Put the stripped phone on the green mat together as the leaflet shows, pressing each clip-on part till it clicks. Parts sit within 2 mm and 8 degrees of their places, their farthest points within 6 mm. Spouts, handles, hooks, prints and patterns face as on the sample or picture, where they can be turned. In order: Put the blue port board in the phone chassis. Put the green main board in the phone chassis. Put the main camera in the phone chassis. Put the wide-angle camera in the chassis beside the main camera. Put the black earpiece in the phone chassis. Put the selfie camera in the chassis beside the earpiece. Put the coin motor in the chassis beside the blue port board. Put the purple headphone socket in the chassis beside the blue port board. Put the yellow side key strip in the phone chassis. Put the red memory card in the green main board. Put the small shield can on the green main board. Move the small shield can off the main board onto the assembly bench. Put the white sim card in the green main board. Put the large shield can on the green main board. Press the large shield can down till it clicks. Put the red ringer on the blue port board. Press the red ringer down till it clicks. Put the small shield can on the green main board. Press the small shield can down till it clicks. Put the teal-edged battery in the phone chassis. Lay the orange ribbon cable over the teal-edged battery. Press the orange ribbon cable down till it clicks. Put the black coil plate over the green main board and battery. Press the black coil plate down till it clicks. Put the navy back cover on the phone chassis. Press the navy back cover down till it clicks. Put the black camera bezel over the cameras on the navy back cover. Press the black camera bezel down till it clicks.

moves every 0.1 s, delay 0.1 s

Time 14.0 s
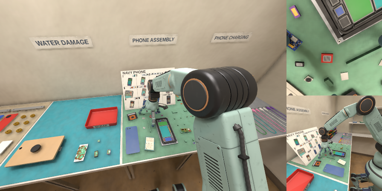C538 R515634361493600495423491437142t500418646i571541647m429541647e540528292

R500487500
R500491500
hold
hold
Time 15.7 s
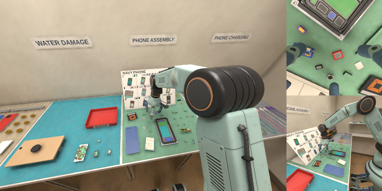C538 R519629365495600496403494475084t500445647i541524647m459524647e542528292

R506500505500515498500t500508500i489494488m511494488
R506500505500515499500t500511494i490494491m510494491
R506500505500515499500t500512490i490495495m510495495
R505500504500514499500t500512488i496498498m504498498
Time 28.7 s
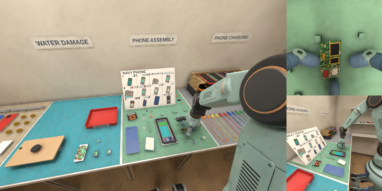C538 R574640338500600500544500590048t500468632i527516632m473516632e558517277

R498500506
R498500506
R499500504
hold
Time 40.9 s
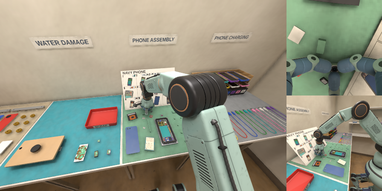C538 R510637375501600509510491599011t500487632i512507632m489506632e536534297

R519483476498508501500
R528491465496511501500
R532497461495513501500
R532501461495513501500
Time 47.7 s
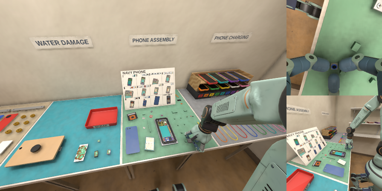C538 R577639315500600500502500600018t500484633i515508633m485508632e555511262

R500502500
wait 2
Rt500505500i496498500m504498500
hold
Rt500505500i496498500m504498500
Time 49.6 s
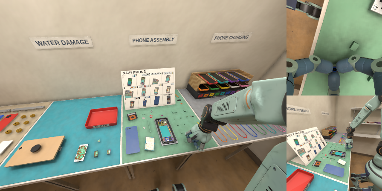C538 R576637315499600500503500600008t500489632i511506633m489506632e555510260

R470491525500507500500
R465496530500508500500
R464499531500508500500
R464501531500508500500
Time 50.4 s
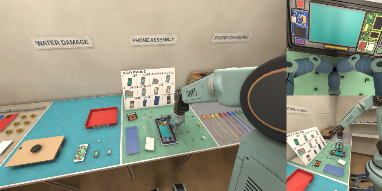C538 R546632340500600500525500597008t500489632i511506633m489506632e550515274

R466502529501508501500
R473507522500506501500
R483511514500504501500
R492508507
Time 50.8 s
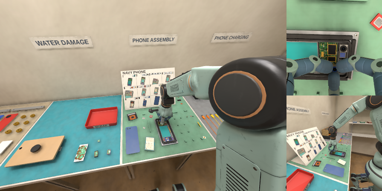C538 R534633350500600500534500594008t500489632i511506633m489506632e547519281

hold
R500500500501500500500
hold
Ri495500497m504497497
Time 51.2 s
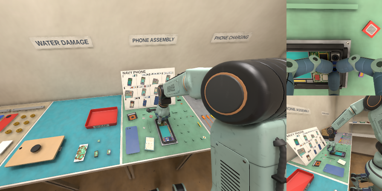C538 R532635352500600500536500593008t500489632i511506633m489506632e546521283

hold
hold
R500500500500503500500
R500501500500510500500
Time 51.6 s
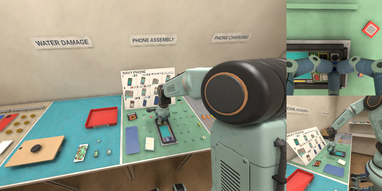C538 R532635352500600501537500593008t500489633i510508632m489506632e546521283

R500502500500514500500i497497498
R500502500499515500500
R500501501499516500500
R500501501500516500500
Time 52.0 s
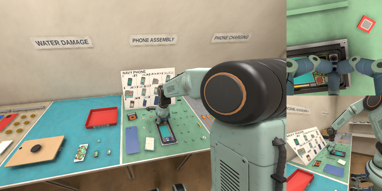C538 R532636352500600500552500585008t500488633i510507632m489505632e546521284

R500501500500512500500
R500502500
hold
hold
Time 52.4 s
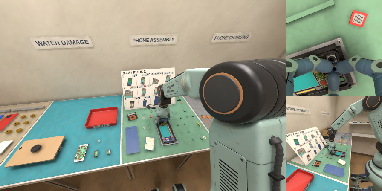C538 R532637352500600499566500575008t500488633i510507632m489505632e546522284

hold
Rt500502499i499498499m502499499
Rt500500499i499500500m500500501
Rt500498500i502501500m498501500
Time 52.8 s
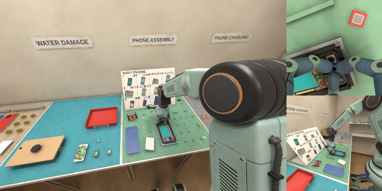C538 R532637352500600500566500575008t500488633i510507632m489505632e546522284

Rt500497500i503502500m497502500
Rm498501499
Rt500498500
hold
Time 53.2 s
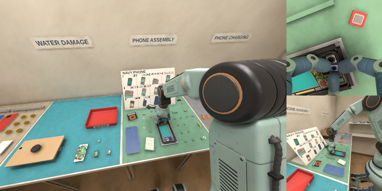C538 R532637352500600500566500575014t500485633i512509632m487506632e546522284

hold
hold
R500498500
R500496500
R500494500i500499500m500501501
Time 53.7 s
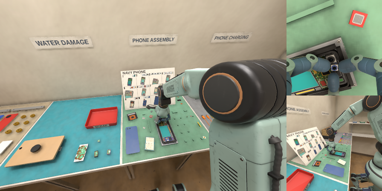C538 R532636352500600499566500575014t500485633i513509632m487506632e546521284

R500492500
hold
hold
Ri501500500
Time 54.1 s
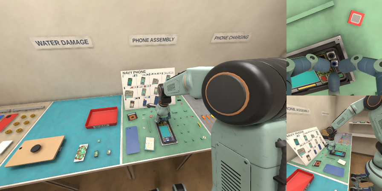C538 R532634352500600500566500575015t500485633i513508632m487507633e546521283

hold
R500499500
R500495500
R500492500
R500491500
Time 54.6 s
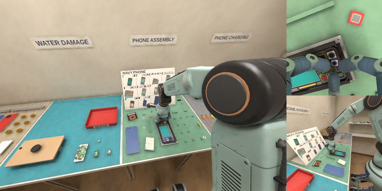C538 R532632352500600500566500575015t500485633i514508632m487507633e546520282

R500491500
R500494500
hold
hold
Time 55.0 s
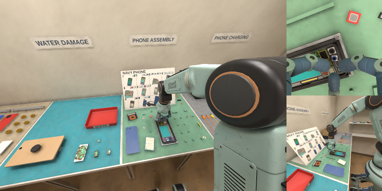C538 R532629352500600500566500575015t500485633i514508632m487507633e546519281

hold
Rt500503505i497499502m502499503
Rt500522506i498501514m499501514
Rt500538502i499503521m498501520
Rt500544491i500504518m499500517
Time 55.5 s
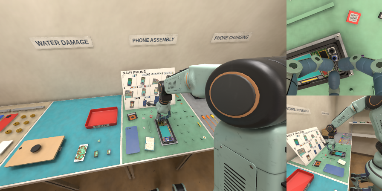C538 R532629352500600500566500575008t500496639i513509642m486508642e546519281

Rt500527492i500503509m501499509
Ri497500502
Rt500503498i498499500m505497499
Rt500498502i497497497m506497495
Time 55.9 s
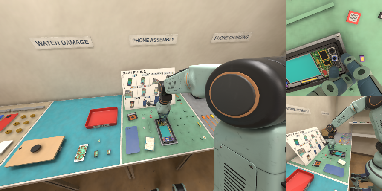C538 R532629352500600500566500575029t500530632i514513655m484509656e546519281

Rt500488508i497495485m507496484
Rt500476513i500496467m501500468
Rt500475512i504499459m492505461
Ri508503470m490507470
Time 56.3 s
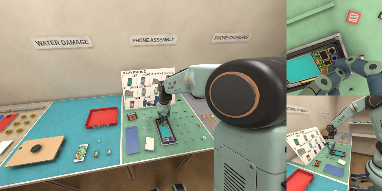C538 R532629352500600500566500575012t500521637i510505635m491503634e546519281

Rt500486507i504504481
Rt500491503i503503496m497503496
Ri502502497m499501497
R500500500500499500500
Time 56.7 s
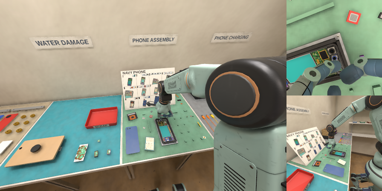C538 R532629352500600500566500575010t500502646i516509611m484509611e546519281

R501501499500490500500
R501502498501479500500
R502502497501471500500
R503503496500467500500
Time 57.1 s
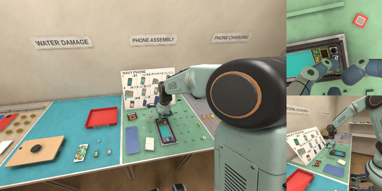C538 R532630352500600500548500587009t500500647i516510609m484509608e546519281

R503503497500465500500
R503503497500466500500
R503503497500472500500
R502503498500479500500
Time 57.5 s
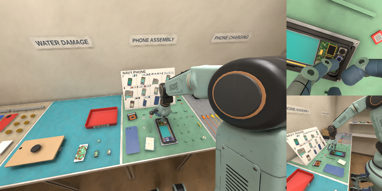C538 R534631350500600501500499600009t500500647i516510609m484509608e547519280

R501502499500488500500
hold
hold
hold
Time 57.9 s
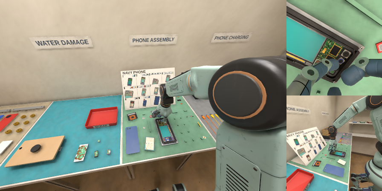C538 R534632350500600501485499599009t500500647i516510609m484509608e547519280

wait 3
R500501500
R500503501499500500500
R500504501
hold
R500501500
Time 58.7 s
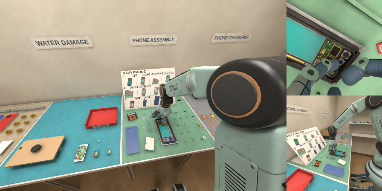C538 R534633350500600500485500599009t500500647i516510609m484509608e547519281

hold
hold
hold
hold
R500500501500499501500
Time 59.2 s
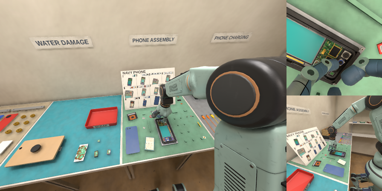C538 R534633350500600500485500599009t500500647i516510609m484509608e547519281

R500500502
R500501502
R499501502
hold
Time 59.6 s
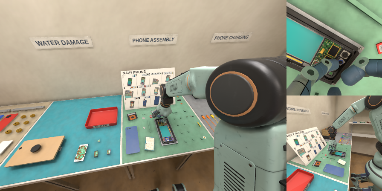C538 R534633351499600500484500599009t500500647i516510609m484509608e547520282

hold
hold
R500498499
R501496498
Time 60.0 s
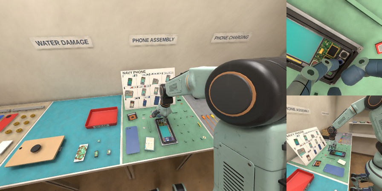C538 R534633351499600500484500599009t500500647i516510609m484509608e547520282

R503492496
R506488495
R505491496
hold
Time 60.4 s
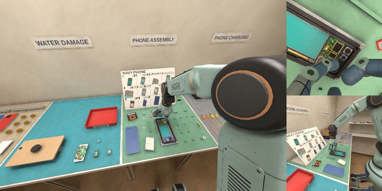C538 R536629349499600500484500599009t500500647i516510609m484509608e548518279

hold
hold
R498501501500511499500
R497501501500522499500
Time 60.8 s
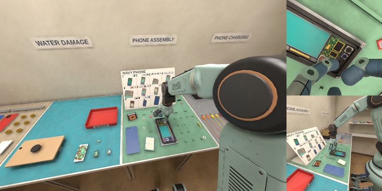C538 R535629349500600500491500600009t500500647i516510609m484509608e548518279

R497502501500528500500
R497502501501531500500
R496502501501533500500
R495501501500533500500
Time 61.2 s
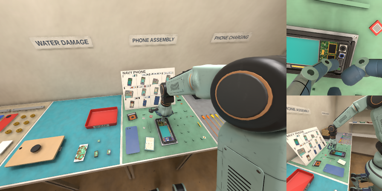C538 R534630350500600500529500596009t500500647i516510609m484509608e547518279

R496501501500533500500
R496502501500533500500
R496502501500533500500
R496501502500534500500
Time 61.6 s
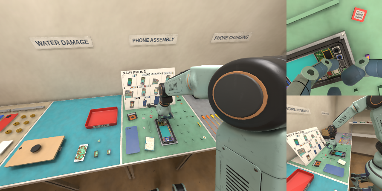C538 R532631350500600500576500565009t500500647i516510609m484509608e546519280

R496502501500533500500
R496502501500531500500
R497502501500526499500
R498501501500520499500
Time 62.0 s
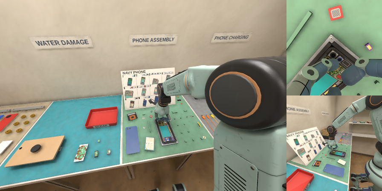C538 R530632351500600500597500525009t500500647i516510609m484509608e546519281

R499500500500510500500
R499500500
hold
R500500500500500500500
hold
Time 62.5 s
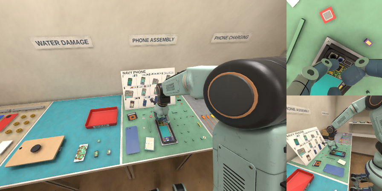C538 R530632351500600500599500516009t500500647i516510609m484509608e546520281

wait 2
R500501500
R500504500
R500505499
R500504499500500501500
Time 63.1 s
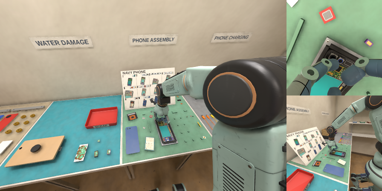C538 R530633351500600500599500516009t500500647i516510609m484509608e546520281

hold
R500500500500500500500
hold
hold
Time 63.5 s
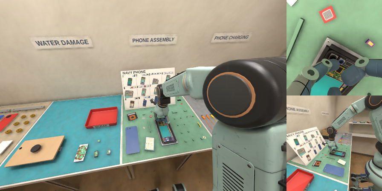C538 R530633351500600500599500516010t500501646i516510609m484509608e546520282

Rt500498501
hold
hold
hold
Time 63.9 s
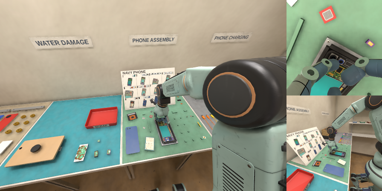C538 R530633351500600500599500516010t500501646i516510609m484509608e546520282

hold
R501501500t500498501
R502501500
R502501500
R502501501
hold
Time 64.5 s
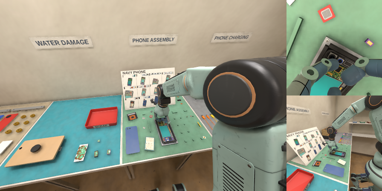C538 R531633351500600500599500516009t500500647i516510609m484509608e546520282

hold
R501500500
hold
R501501500
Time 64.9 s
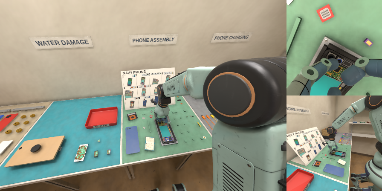C538 R531633351500600500599500516010t500499647i516510609m484509608e546520282

hold
Rt500501500
hold
hold
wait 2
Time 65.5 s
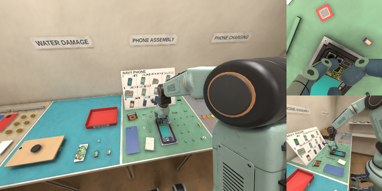C538 R531633351500600500599500516010t500500647i516510609m484509608e546520282

R501501500
hold
R501501500t500501499
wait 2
R500499500t500502499
R499497500
R496492497
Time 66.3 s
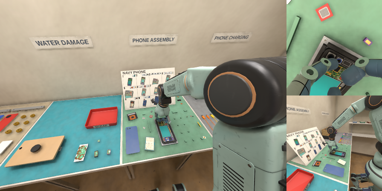C538 R531633351500600500599500516010t500499647i516510609m484509608e546520282

R495488494
R497492495
Rt500499500
R499500500
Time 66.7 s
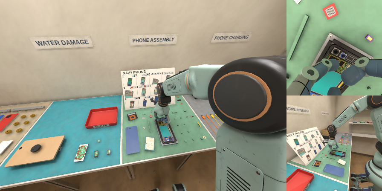C538 R530630349500600500599500516010t500501646i516510609m484509608e546518279

hold
hold
hold
Rt500496502i501500504m499501504
Rt500476508i508504521m491505522
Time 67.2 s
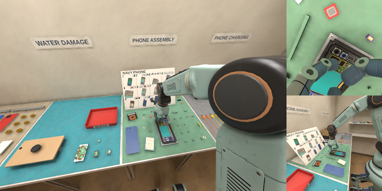C538 R530630349500600500599500516010t500500646i516510609m484509608e546518279

Rt500447508i529516537m471517537
Rt500432500i543525533m456525533
Rt500443493i545526517m454526517
Rt500467491i530518502
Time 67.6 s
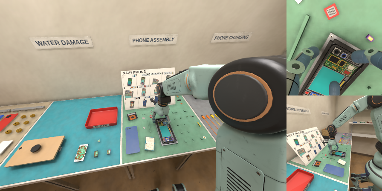C538 R530630349500600500599500516100t500440654i549528647m451529647e546518279

hold
Ri505503499
hold
R500500501t500512500i490494500m510494500
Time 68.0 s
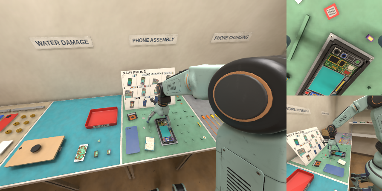C538 R530630349500600500599500516142t500419646i571541647m429541647e546518279

R500499502500497500500t500514500
R499499504500494500500t500512500i491495499m509495499
R498499505500492500500t500507500i492495499m508496499
R497499506500490500500t500504500i490494500m509495500
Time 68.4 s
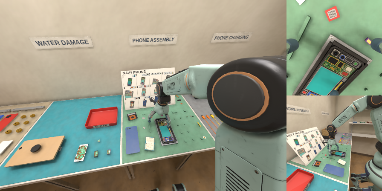C538 R529629350500600500598500521121t500432647i560535647m440534647e546518279

R496499508501488500500t500504500i490494500m510494500
R496500509501486500500t500505500i489494500m510494500
R497500509500485500500t500507500i490494500m510494500
R496500510500485500500t500508500i490494500m510494500
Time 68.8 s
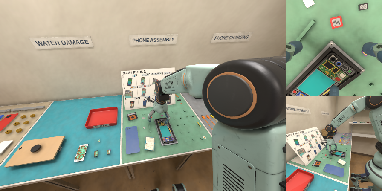C538 R528629354500600501592500540099t500438647i548528647m452528647e545520281

R496500510501485500500t500508500i490494497m510494498
R496500510501485500500t500508500i490494493m510494494
R497500509501485500500t500508500i490494490m510494490
R496500509501485500500t500508500i489494489m511494488
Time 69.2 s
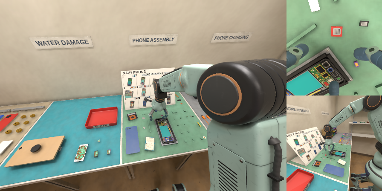C538 R526629359500600502578499562069t500450647i533519640m466519641e544522285

R496500509500485500500t500511494i490494492m510495491
R496500510500485500500t500512490i491495496m509495495
R497500510501485500500t500512488i492495499m508495499
R497500510501485500500t500512491i495497500m506496500
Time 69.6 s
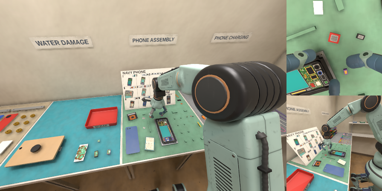C538 R524629362500600502565499576045t500462640i523513633m476514633e543524287

R496500509501485499500t500509495i495497500m504497500
R496500509501485499500t500507498i496498500m505497500
R496500509500485500500t500505500
R496501510500485500500t500505500
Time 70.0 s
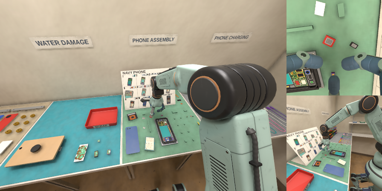C538 R523629366500600503545497589029t500474633i517510633m483510633e543525289

R496501510501485500500t500507500
R496501510501485500500t500507497i492495495m508496495
R496502509500485499500t500504500i499500500m500500499
R496504509500486499500t500506497i492495495m508496495
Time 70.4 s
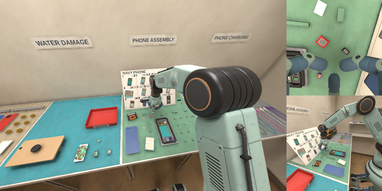C538 R521629371500600503521497598015t500482631i512507631m488507630e541529293

R496505509501486500500t500500501i503502502m496502502
R497508508501487500500
R498510507501489500500
R498510505500492500500
